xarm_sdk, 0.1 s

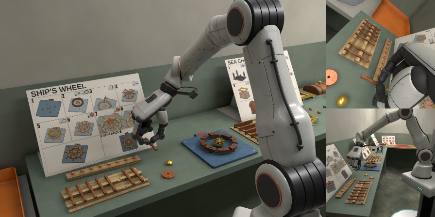R 529 -259 69, 2 0 -100, 67 74 1, 0, tips 24 54 155, 26 78 157, 10 64 89, -14 61 79, -31 60 72. Base. Camera 81 583 603, 39 -84 -38, -91 -42 -1
arm.set_servo_cartesian([529.4, -259.4, 69.4, 179.2, 0.6, 137.9])
arm.set_gripper_position(0)
arm.move_thumb(24.2, 54.4, 154.7)
arm.move_index(26.1, 77.9, 156.7)
arm.move_middle(9.6, 63.7, 88.9)
arm.move_ring(-14.2, 61.3, 79.4)
arm.move_little(-31.1, 59.7, 72.2)
base.move(0.0, 0.0, 0.0)

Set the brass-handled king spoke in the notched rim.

arm.set_servo_cartesian([503.3, -319.3, 70.5, 179.9, 0.5, 137.9])
arm.move_thumb(25.2, 59.7, 152.4)
arm.move_index(27.2, 72.0, 153.7)
arm.move_middle(9.6, 63.7, 88.8)
arm.move_ring(-14.4, 61.7, 79.0)
arm.move_little(-30.5, 59.7, 72.2)
